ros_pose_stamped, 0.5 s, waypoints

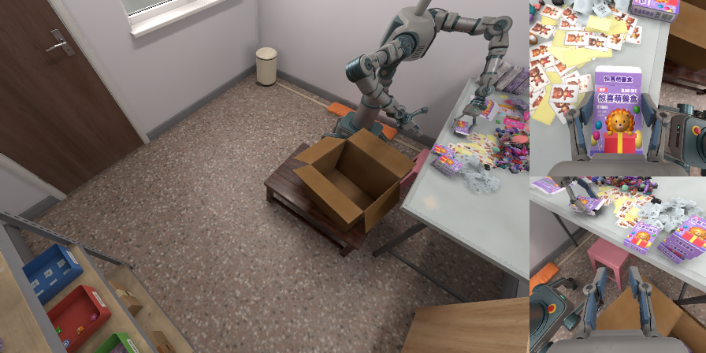R 349 -350 809, 66 48 -57, 59 -81 0, 37. L 551 -79 748, 13 -63 -77, -98 -21 1, 71. Base. Camera 267 -1570 1682, -36 42 -83, 77 64 -1
right_pose: {position: {x: 0.3493, y: -0.3501, z: 0.8093}, orientation: {x: -0.843, y: -0.274, z: -0.440, w: 0.142}}
right_gripper: {position: 0.0369}
left_pose: {position: {x: 0.5508, y: -0.0786, z: 0.7478}, orientation: {x: 0.733, y: -0.588, z: 0.261, w: 0.220}}
left_gripper: {position: 0.0713}
base: {forward: 0.0000, left: 0.0000, turn_left: 0.000}

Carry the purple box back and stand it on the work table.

right_pose: {position: {x: 0.3494, y: -0.3502, z: 0.8091}, orientation: {x: -0.843, y: -0.273, z: -0.440, w: 0.142}}
left_pose: {position: {x: 0.5505, y: -0.0769, z: 0.7482}, orientation: {x: 0.733, y: -0.588, z: 0.261, w: 0.219}}
left_gripper: {position: 0.0659}
base: {forward: 0.0001, left: 0.0000, turn_left: 0.000}
